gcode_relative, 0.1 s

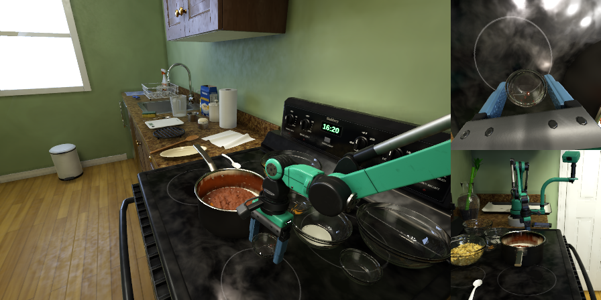R 337 71 54, -2 10 -99, 98 17 0, 58. Camera 82 297 417, 81 -42 -40, -46 -89 0

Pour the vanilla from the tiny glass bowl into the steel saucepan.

G91 G1 X0.2 Y-0.1 Z-7.3 A0.0 B0.0 C0.0 S48.5
